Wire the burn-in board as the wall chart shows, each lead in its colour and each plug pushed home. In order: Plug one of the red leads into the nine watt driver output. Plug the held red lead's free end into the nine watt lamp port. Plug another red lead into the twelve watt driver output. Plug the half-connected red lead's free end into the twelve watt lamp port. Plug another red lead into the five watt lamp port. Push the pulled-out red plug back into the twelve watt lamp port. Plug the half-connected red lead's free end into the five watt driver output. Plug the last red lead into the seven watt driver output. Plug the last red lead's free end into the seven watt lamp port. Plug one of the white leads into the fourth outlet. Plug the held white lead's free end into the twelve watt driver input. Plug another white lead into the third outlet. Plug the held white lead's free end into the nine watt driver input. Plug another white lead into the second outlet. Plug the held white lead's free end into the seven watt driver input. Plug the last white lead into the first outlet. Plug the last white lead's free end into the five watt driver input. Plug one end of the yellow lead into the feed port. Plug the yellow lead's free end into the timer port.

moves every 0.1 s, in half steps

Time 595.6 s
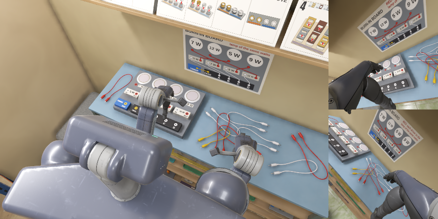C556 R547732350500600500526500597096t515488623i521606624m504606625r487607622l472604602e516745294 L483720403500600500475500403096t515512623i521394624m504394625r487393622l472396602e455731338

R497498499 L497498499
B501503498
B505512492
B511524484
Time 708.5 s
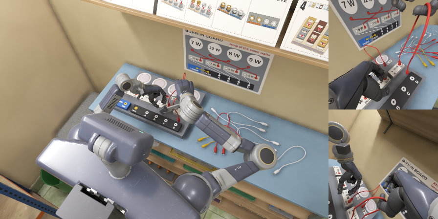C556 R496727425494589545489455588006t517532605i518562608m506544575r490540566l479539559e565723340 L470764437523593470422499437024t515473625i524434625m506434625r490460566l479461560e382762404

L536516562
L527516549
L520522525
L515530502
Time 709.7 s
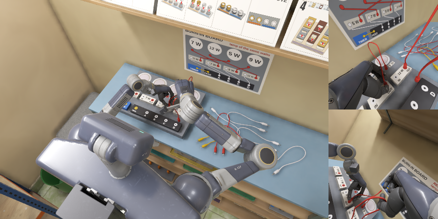C556 R496727425494589545489455588006t517532605i518562608m506544575r490540566l479539559e565723340 L480775444523593471422500437010t515466625i524440626m506441626r490460566l479461560e389763406

Lt500495500i500505500m500506500
Li500506500m500506500
Lt500500499i500506500m500500499
Li500506500
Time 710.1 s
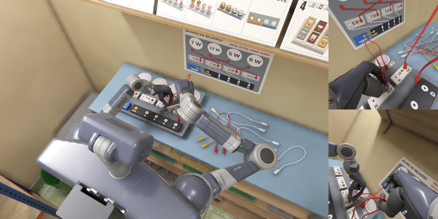C556 R496727425494589545489455588006t517532605i518562608m506544575r490540566l479539559e565723340 L480775444523593471422500437005t515465625i524447626m506443626r490460566l479461560e388763406

Li500506499
Lt500498500i500503499m500501500
Lt500493498i499503498m500504499r500500499l500500499
Lr500500497l500500497
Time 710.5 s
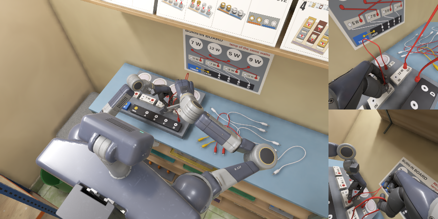C556 R496727425494589545489455588006t517532605i518562608m506544575r490540566l479539559e565723340 L480775444523593471422500437002t515464624i524450625m506443625r490460565l479461559e388763406

Lt500493498i499502499l501500497
Lt500493498m500504498r500500497
Lr500500497l501499498
Ll500500498
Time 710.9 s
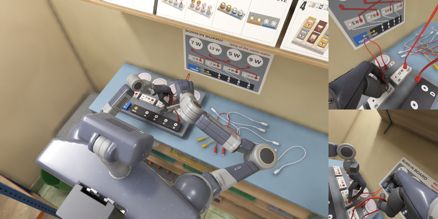C556 R496727425494589545489455588006t517532605i518562608m506544575r490540566l479539559e565723340 L480775444523593471422500437001t515463624i524450625m506443625r490460562l479461556e388763406

Lr500499498l500500498
Lr500499498l500499498
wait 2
L501504497
L501508497
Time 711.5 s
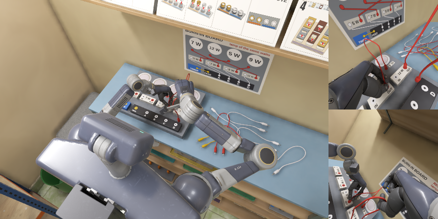C556 R496727425494589545489455588006t517532605i518562608m506544575r490540566l479539559e565723340 L480775444523593471422500437001t515463624i524450625m506444625r491459559l479459553e389763406

L499512498r499500501l500500501
L499516498
L499516498t500492498
L500518500t500491498i499503499r500500501e497500499
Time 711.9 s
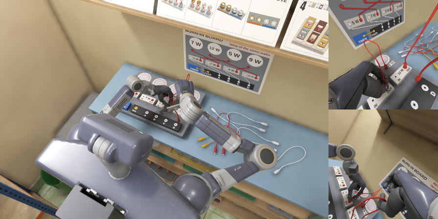C556 R496727424494589545489455588006t517532605i518562608m506544575r490540566l479539559e565723340 L480776444524593471422501437002t516463624i524450625m507443625r490459560l479459554e388764405

L502518499t500490497m499505498
Lt500488496i499504498
hold
Lt501486495i498505498m500506498r500499499l500500499
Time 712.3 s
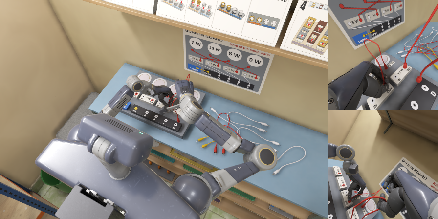C556 R496727424494589545489455588006t517532605i518562608m506544575r490540566l479539559e565723340 L480776444524593471422501437002t516464624i524450625m506444625r490459561l479459554e388763406

hold
Lt501484495i498506498m500507497r500499498
Lt501483494i498507497m500508496l500500499
L499514498t501482493r500500498
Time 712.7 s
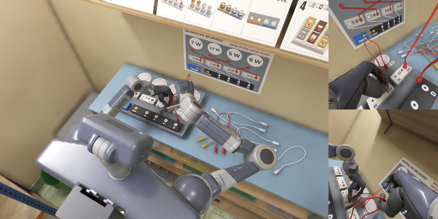C556 R496727424494589545489455588006t517532605i518562608m506544575r490540566l479539559e565723340 L480776444524593471422501437001t516464624i524451625m506444625r490458559l478459553e388763406

L499508498t501481493i497507497m499509496l500499499
L501504497t501480493i497508497l501499499
L502500499t502479492m499511495r500499498
L500498500
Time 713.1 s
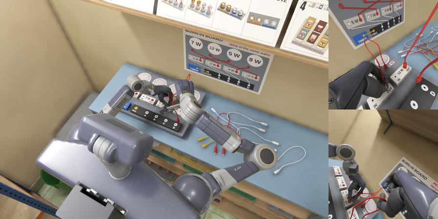C556 R496727425494589545489455588006t517532605i518562608m506544575r490540566l479539559e565723340 L480776444523593471422500437001t515463624i523451625m505443625r490458557l479459552e388763406

hold
Li498509496l500500499
hold
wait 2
L502498499t502481493i498505498m500510495
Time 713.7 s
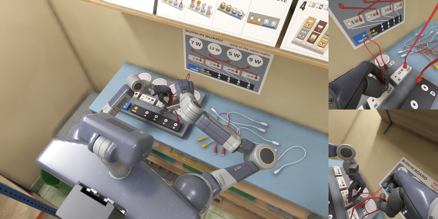C556 R496727425494589545489455588006t517532605i518562608m506544575r490540566l479539559e565723340 L480776444523593471422500437000t515462624i524453624m505443625r490457556l478458551e388763406

L503498498t501491496i499498499m500503497r500502502l500501501
L502498499t500505499i500486501m501494499r500502506l501502505
L496496505t500511501i500482502m501490500l501502508
L485484518t499513501i501482501m501490500r500501504
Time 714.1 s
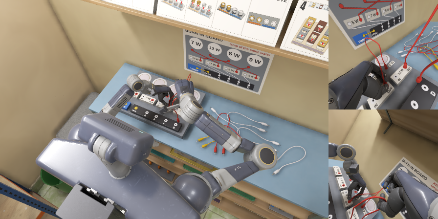C556 R496727425494589545489455588006t517532605i518562608m506544575r490540566l479539559e565723340 L480775445523593471422500437012t516466623i524441625m506438625r490459561l479461556e388763406

L473472526t499509501i500489500m500494501r500500502
L469470507t500503500i500497499r500500502
L470476478r500500502l500500501
L468486447t500499500i500501500m500501500r500500502
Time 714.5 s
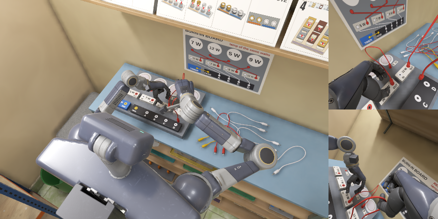C556 R496727425494589545489455588006t517532605i518562608m506544575r490540566l479539559e565723340 L473770446523593471422500437027t515474624i524432625m506432626r490460564l479461559e385761407

L467498427499498498500r500500502e472528454
L486508431495486496500e485534448
L512514443492476495500
L541522456490468492500
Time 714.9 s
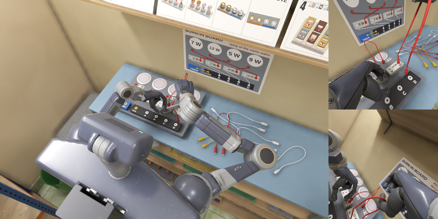C556 R496727424494589545489455588006t517532605i518562608m506544575r490540566l479539559e565723340 L471771432529591471429500429026t515474624i524432625m506433625r490460566l479461560e382769395

L558524469490462487500
L549518477492468491500
L530510484494480494500
L514504492498490497500
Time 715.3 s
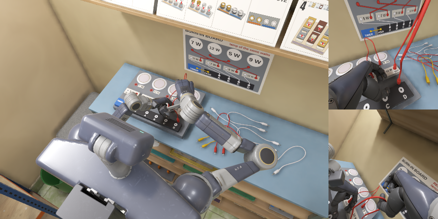C556 R496727425494589545489455588006t517532605i518562608m506544575r490540566l479539559e565723340 L482775427542587473447499415026t515474624i524432625m506433625r490460566l479461560e389776388

hold
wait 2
Rt501501500
hold
L498500501
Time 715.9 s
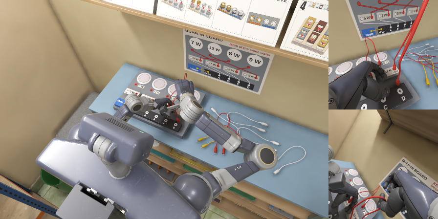C556 R496727425494589545489455588006t518532606i518562608m506544575r490540566l479539559e565723340 L482775427543587474448500414026t515474624i524432625m506433625r490460566l479461560e389776388

hold
hold
hold
Rt499500500 L504508491500500493500t500498499m500501499
L511516484502500487500t501493499i499502500m500504499r500500499l500500498
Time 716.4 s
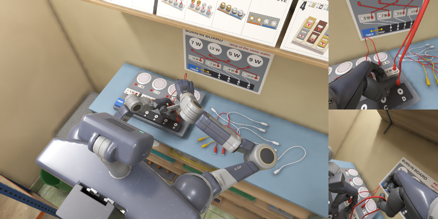C556 R496727425494589545489455588005t518533606i518562608m506544575r490540566l479539559e565723340 L482776427544586474448501414025t515473624i524432625m506433625r490460566l479461560e390777385

Rt499499500 L515516482502500487500t500498500i499500500m500501500r499500500l500500499
L514512484501500490500t500495499i500502499m500503499r500500499l500500499
L508506490t499503501i501500501m500498501r500500501l500500501
Li501500501
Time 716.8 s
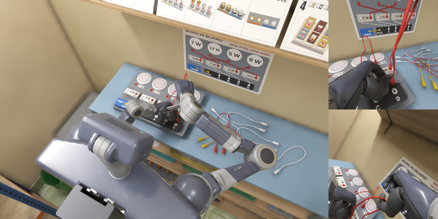C556 R496727424494589545489455588006t517532606i518562608m506544575r490540566l479539559e565723340 L486779424550583475449505414019t515469623i524434625m506436625r490460565l479461559e392781377

Lt500504501
hold
Lt500499500i500502500m500501500
L501498495t500494499i499504499m500503499r500500499l501500499
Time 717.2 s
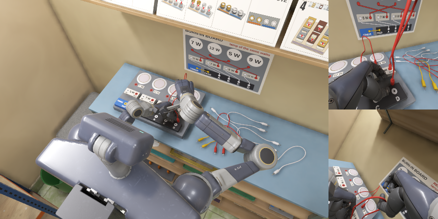C556 R496727425494589545489455588006t517532606i518562608m506544575r490540566l479539559e565723340 L486779424550583475449505414022t515472624i524434626m506434626r490460566l478461560e392781377

L505496492t500499500i500501500m500501500r500501500l501500500e496498509
L513496487i500501500m500501500r500501500
Rt501501499 L519498486t500502500r500500501
L519498486
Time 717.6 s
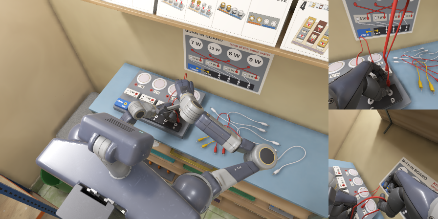C556 R496727425494589545489455588006t517532606i518562608m506544575r490540566l479539559e565723340 L488778422550583475449505414020t515471624i524436626m506435625r490460566l479461559e392781378

L513498490
L506498494
hold
Rt500499500
Lt500497500i500505500m500504500
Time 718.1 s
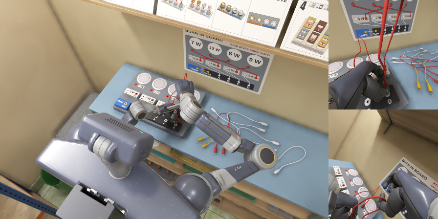C556 R496727425494589545489455588006t518532605i518562608m506544575r490540566l479539559e565723340 L490778421550583475449505414020t515471624i524436626m506436625r490460567l479461560e393781379

Rt499500501 Lt500496500m500505500
Li500506500m500505500
Rt499500500 Lt500496501i500506500m500505500
Li500506500m500505500
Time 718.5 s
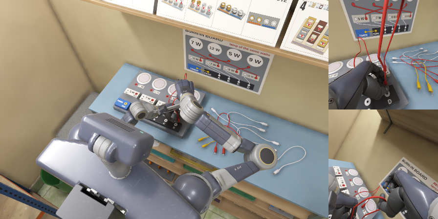C556 R496727425494589545489455588006t517532606i518562608m506544575r490540566l479539559e565723340 L490778421550583475449505414009t515467625i524443626m506442626r490460567l479461560e393781379

Lt500496500i500506500m500505500
Lt500500499i499501499m500505499
Lt500495498i499504498m500501499r500500499
Lt501489497i498506498m500502498r500500498l500500499
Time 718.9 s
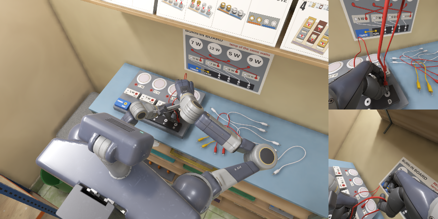C556 R496727425494589545489455588006t517532605i518562608m506544575r490540566l479539559e565723340 L490778421550583475449505414007t515467625i524445626m506445625r490460566l479461559e393781379

Rt501501500 Lt502484496i498507498m500504498r500500497l500500497
Lt502484495i498509497m500506497r500500497
Lr500500497l501500497
Lt502486496r500500497
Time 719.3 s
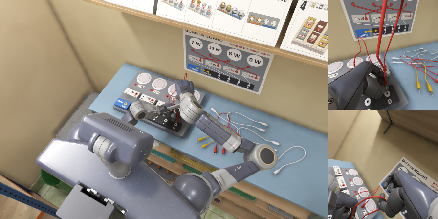C556 R496727425494589545489455588006t518532606i518562608m506544575r490540566l479539559e565723340 L490778421550583475449505414005t514465624i525445626m507444626r490460562l479461556e393781379

Lr500500497l501500498
Lr500500497l500500498
R499500498498500501500t499495500i499504500 L499496498
R498502497491500501500t497485503i498513500 L499490498r500499497l500500498
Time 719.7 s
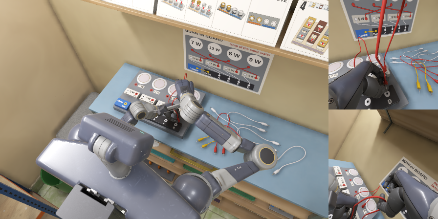C556 R496727425493589544489455589007t518531606i518563608m506544575r490540566l479539559e565723340 L490778421550583475449505414005t514465625i525445626m507444626r491460560l479461554e393781379

R500504496483500499500t494476507i497520507 L499482498
R501510497471500494500t496480513i498519516 L499470498
R499516498459500495500t499485514 L499464498m499507496r499499499l500499499
R498516497456500494500t502494510i501505507 L499474498
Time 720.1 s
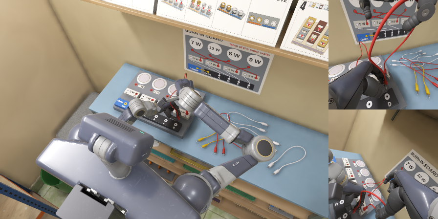C556 R496731423496598520488480597046t513504621i515587623m506544575r490540566l479539559e563716345 L490772421550583475449505414005t514465625i525445626m506445625r490459557l479460552e393779385

R498514497458500493500t502498504i500503502 L499488498
R499504494469500495500 L501494497t503486496r500499499l500499499
R500492488483500499500
R502470480e498476501
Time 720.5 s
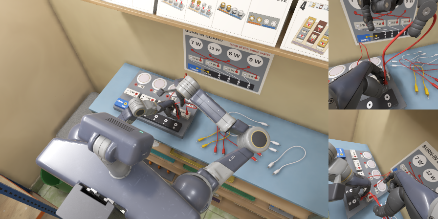C556 R496731421499600500488500599047t515504623i515590624m506544575r490540566l479539559e559710351 L490771421550583475449505414005t515465625i525445626m506445625r490458556l478459551e393778387

R503448475499500498500e503466493 Lr500498499l500499500e496496505
R505436469e504460491
R504434467
R503446475
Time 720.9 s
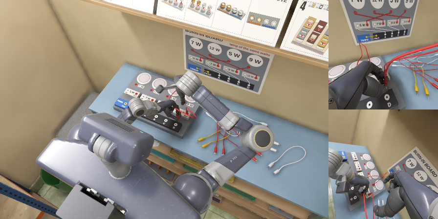C556 R497717415499600500488500599047t515504623i515590624m506544575r490540566l479539559e559702350 L490771421550583475449505414005t515465625i525445626m506445625r490457556l478458551e392778387

R502466485 L499498498
R500484493
hold
R498500497
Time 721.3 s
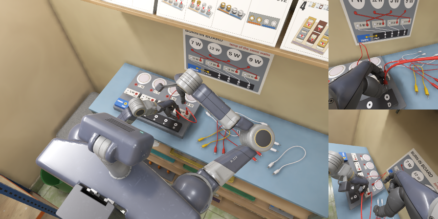C556 R497714414499600500488500599047t515504623i515590624m506544575r490540566l479539559e559699349 L490771421550583475449505414005t515465625i525445626m506445625r490457556l478458551e392777387

hold
hold
hold
hold
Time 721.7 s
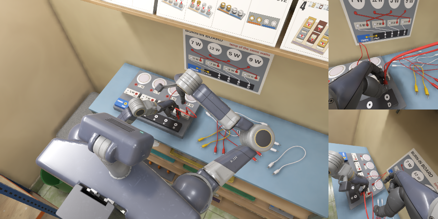C556 R497714413499600500488500599047t515504623i515590624m506544575r490540566l479539559e559699349 L490771421550583475449505414005t515465625i525445626m506445625r490457556l478458551e392777387

hold
L487496506503502501500t504486495i497510496
L471492513504506502500
R502498496 L446486526506510506500
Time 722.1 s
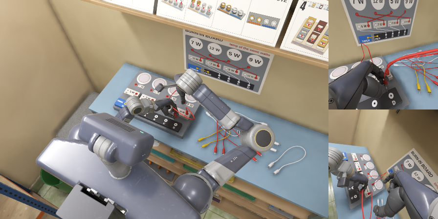C556 R497714413499600500488500599047t515504623i515590624m506544575r490540566l479539559e559700349 L486770423548584475446506416005t515465625i524445626m506445625r490456556l478458551e391777387

R507498493500504500500 L423480540510514508500
R521500485500514500500 L406480550511518510500
R539506476500524500500t500502498i500496495 L394482557512520512500m500505498e444468516
R564524470500536500500t501507492i501488483 L396486568512520512500e444462520
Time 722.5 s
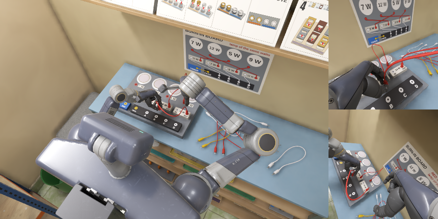C556 R502715411499600500498500600046t515505623i515588623m506544575r490540566l479539559e562700346 L467766433540589476436508424005t515465625i524445626m506445625r490456556l478458551e381772389

R583548471500546500500t501511484i501489484 L405492579512520512500e454458528
R598580480500550500500t500511486i501491490 L424496594512520512500e468452543
R607606491500550500500t500510491i501491497 L443498610512516512500e483446557
R612620499500550500500t501509497i502488500 L474498612510512508500e503444566
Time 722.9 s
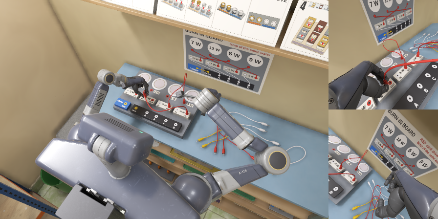C556 R527735407499600500539500592023t516520607i517571608m506544575r490540566l479539559e570709332 L448765458528594480424508435005t515465625i524445626m506445625r490456556l478458551e373762398

R615626505500550500500t501512499i501489500 L501500605506508506500e520448567
R615628505499552498500t501509500i500495500e509562457 L520504586504504502500e531458558
R614628506499550498500i500497500e502558468 L529510567e533472543
R602624506501544497500i500499500e495558477 L526524543e529490524
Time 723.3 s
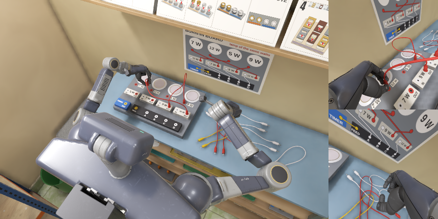C556 R549761408498600500568501574009t517530607i518564608m506544575r490540566l479539559e572723322 L452766475526595480422508438005t515465625i524445626m506445625r490456556l478458551e379752411

R585616504501538497500t500495499i501496499m500500499r500500499e492556486 L516540523e520506506
R558594502502528499500t500499500i500499500r499500500e491544496 L507548507e513516494
R533566501502516499500i500499500 L502548499e507520489
R516536500t500504499i500498499m500500499r500500499l500501499 L499536498
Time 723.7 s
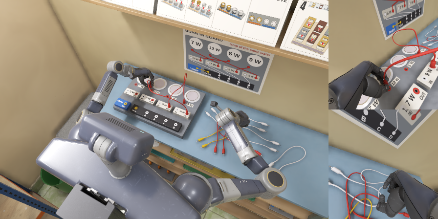C556 R563783409499600500582501557009t517529607i518562608m506544574r490540566l479539559e571733319 L454777479526595481422508438005t515465625i524445626m506445625r490456556l478458551e381754411

R504514500t500502500i500501500m500500501r501500500l500501500 L499522498
Rt500502499i500498499m500499500
R499498498500502500500t500501501i500501501m500500501r500500501 L501502497
hold
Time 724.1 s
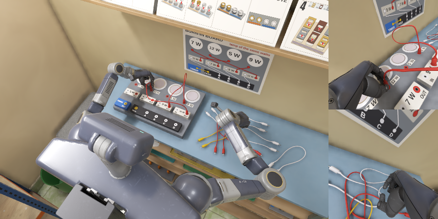C556 R564784409499600501583501556006t517532606i518561608m507543574r490540566l478540559e570734319 L454779479526595481422509438005t515465625i524445626m506445625r490456556l478458551e382756410

hold
hold
hold
R498498501
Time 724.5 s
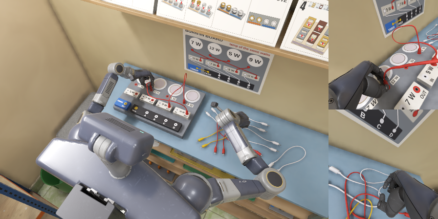C556 R564784409499600501583501556006t517532607i518562608m507544574r490540566l478540559e570734319 L454779479526595481422509438005t515465625i524445626m506445625r490456556l478458551e382756410

hold
hold
hold
hold
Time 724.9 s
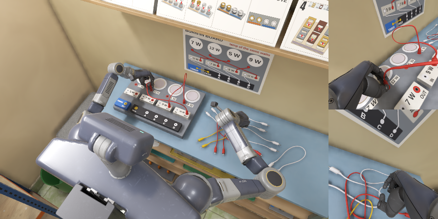C556 R564784409499600501583501556006t517532607i518562608m507544574r490540566l478540559e570734320 L454779479526595481422509438005t515465625i524445626m506445625r490456556l478458551e382756410

hold
Lt502486496
hold
L498500497502500496500
L495504496506500491500
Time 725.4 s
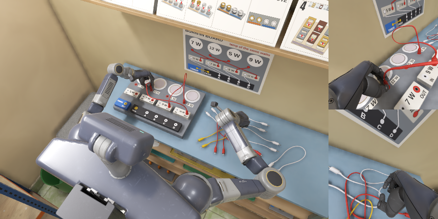C556 R564784410499600500583501556006t517532607i518562608m507544574r490540566l478540559e570734320 L454780479528594482423511438005t515465625i524445626m506445625r490456556l478458551e382756409

L495506496507500493500
L496508498504500495500
L499508498
L499510498
